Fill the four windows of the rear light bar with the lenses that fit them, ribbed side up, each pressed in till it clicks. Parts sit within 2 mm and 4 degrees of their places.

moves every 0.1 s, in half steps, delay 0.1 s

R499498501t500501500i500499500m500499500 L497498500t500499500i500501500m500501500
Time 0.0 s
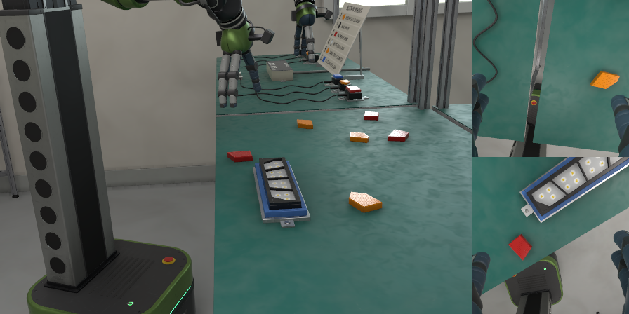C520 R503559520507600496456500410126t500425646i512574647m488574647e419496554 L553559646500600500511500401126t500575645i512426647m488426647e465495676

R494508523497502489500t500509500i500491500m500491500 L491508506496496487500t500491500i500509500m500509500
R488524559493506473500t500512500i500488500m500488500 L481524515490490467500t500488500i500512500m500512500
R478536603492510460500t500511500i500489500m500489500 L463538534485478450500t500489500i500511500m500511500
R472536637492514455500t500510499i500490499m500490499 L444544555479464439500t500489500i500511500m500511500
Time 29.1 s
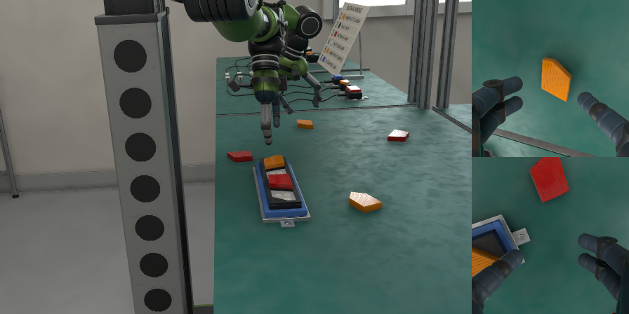C520 R511586537505597526507474596058t500462645i512537647m488537647e496505458 L545590607528595510404527506058t500538646i512463647m488463647e468502579

R411524529514460497500
R449520517508476500500
R479512507
hold
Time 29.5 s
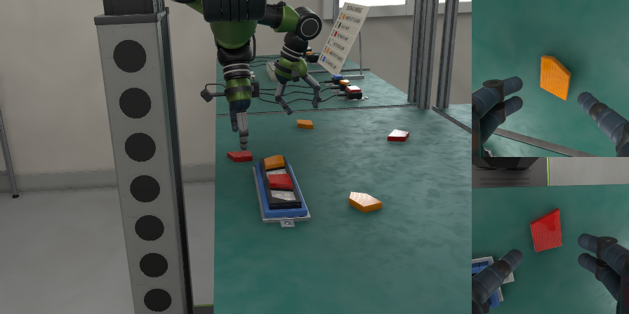C520 R500590541501595532489469594058t500462645i512537647m488537647e500505459 L545590608528595511404527506058t500538646i512463647m488463647e468502579

hold
R499500499500500500500
hold
hold
R499514507483500500500 L506512500494500514500
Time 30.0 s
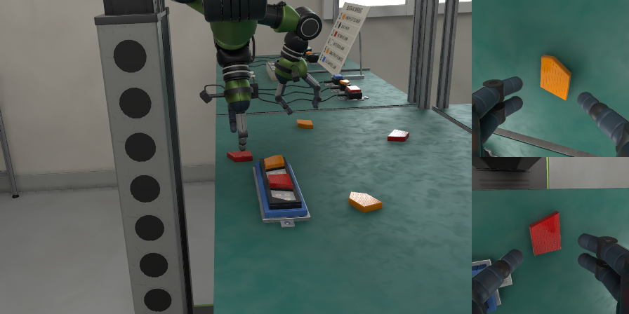C520 R500590541501595532489469594058t500462645i512537647m488537647e500505459 L545590608528595511404527506058t500538646i512463647m488463647e468502579

R498528513467500501500 L510526501488500528500
R498540521453500501500 L517538503483500539500
R500542523452500502500 L516542504480500542500
R500538517463500503500 L513538504484500532500
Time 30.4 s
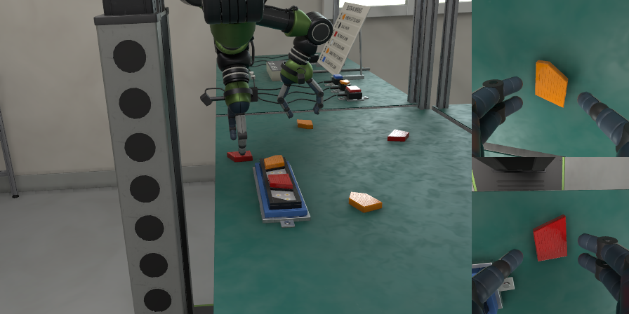C520 R500596543500599511489489599058t500462645i512537647m488537647e499507474 L546596608511599504401510505058t500538646i512463647m488463647e482505582

R499534507 L506534503
R497526500 L500526497
R497520497 L499518496
hold
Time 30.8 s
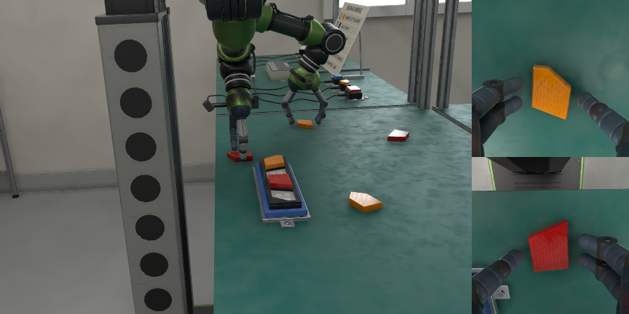C520 R500600545499600502489498599058t500462645i512537647m488537647e499506483 L547601608502600500400502504058t500538646i512463647m488463647e489506584

R499506499 L499504499
hold
hold
hold
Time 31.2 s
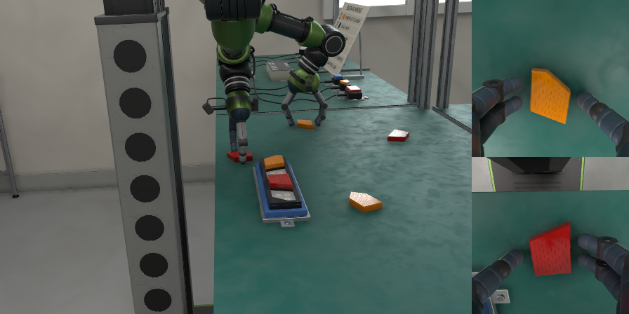C520 R500602544500600502489498599058t500462645i512537647m488537647e499506484 L547601608503600500400503504058t500538646i512463647m488463647e490506585

hold
hold
hold
R499500496 L499498496
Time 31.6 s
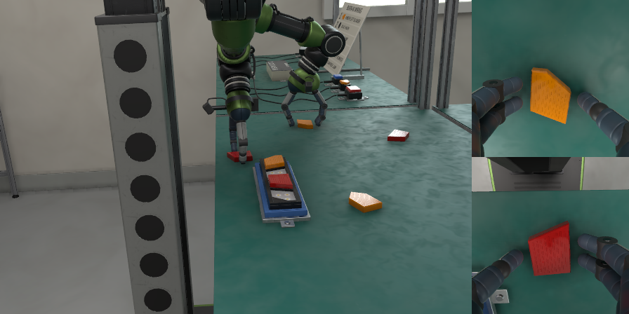C520 R500601544500600502489498599058t500462645i512537647m488537647e499506484 L547601608503600500400503504058t500538646i512463647m488463647e490506585

hold
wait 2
Rt500504501i500496500m500496500 Lt500496500i500504500m500504500
Rt500512501i500488500m500488500 Lt500488500i500512500m500512500
Ri500488500m500488500 Lt500488500i500512500m500512500
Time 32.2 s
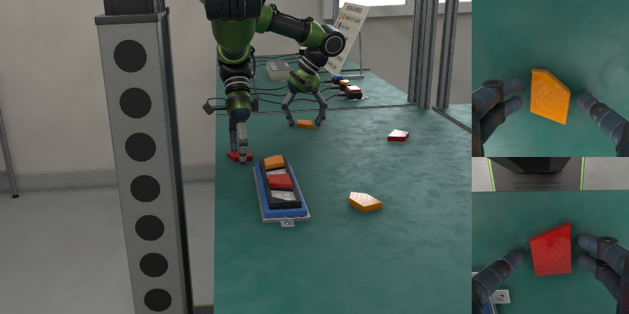C520 R500602544500600502489497599055t500464645i512536647m488536647e499506483 L547601608503600500400503504055t500536646i512464647m488464647e490506585

R499500499t500512500i500487500m500487500 Lt500488500i500512500m500512500
Rt500503499i500497499m500497499 Lt500497499i500502499m500502499
Rt500506497i500496498m500496498 Lt500494498i500503499m500503499
Rt500509497i500494498m500494498 Lt500491497i500506498m500506498
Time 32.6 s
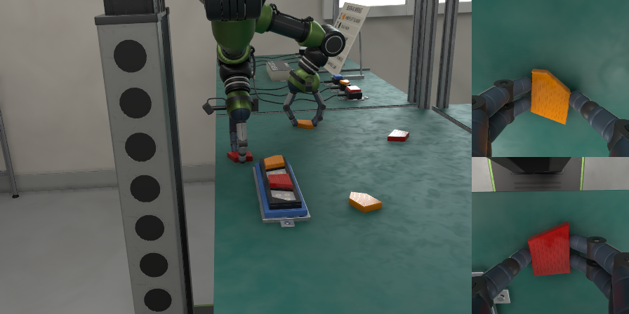C520 R500602544500600502489497599039t500471646i512527647m488527647e499506483 L547601608503600500400503504039t500528646i512472647m488472647e490506585

hold
R499498499m500493498 L499498499t500491498i500508498m500508498
R499492499i500493498 L499492499
R499484499501500499500 L499482499501500499500
